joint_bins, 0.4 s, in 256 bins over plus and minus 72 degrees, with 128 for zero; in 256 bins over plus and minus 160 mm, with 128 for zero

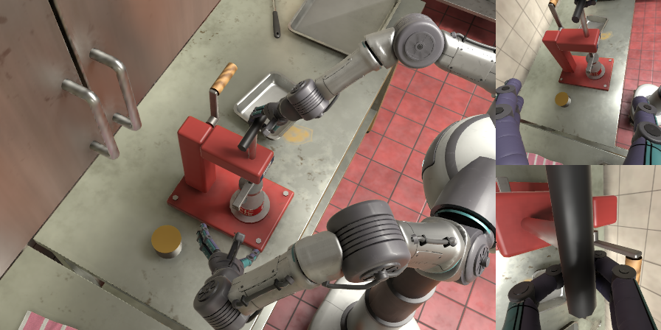R joints 109 -12 40 68 91 33 -98, 469 53 400, 58 15 -80, 80 8 59, 0, tips 0 -8 94, 8 3 96, -8 2 96. L joints 151 30 -42 88 49 -78 -63, 328 352 535, 42 -66 -63, -91 -29 -30, 83, tips 0 50 96, 8 -49 97, -8 -49 97. Torso joints 635. Camera 127 614 1403, 26 -41 -88, -83 -56 2

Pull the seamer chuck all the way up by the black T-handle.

127 128 128 127 128 128 127 255 128 78 118 128 178 116 128 178 116 128 128 128 127 128 128 128 255 128 128 128 128 128 128 128 128 128 128
